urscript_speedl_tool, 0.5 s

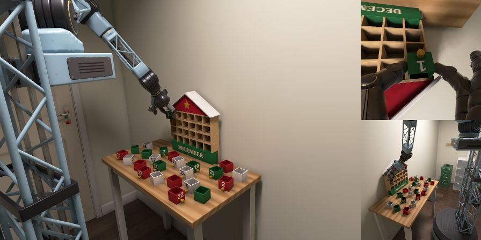R -94 297 1348, 29 79 54, -74 -17 65, 46, tips 0 -36 176, 30 100 174, 0 33 177, -30 95 176. Camera 562, -2 25 97, 100 7 0

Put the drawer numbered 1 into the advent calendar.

speedl(in_tool([-0.010, -0.001, 0.008, 0.01, 0.00, 0.01]), a=5)
rq_move(203)
set_thumb([0.000, 0.000, 0.000])
set_index([0.000, 0.000, 0.000])
set_middle([0.000, 0.000, 0.000])
set_ring([0.000, 0.000, 0.000])
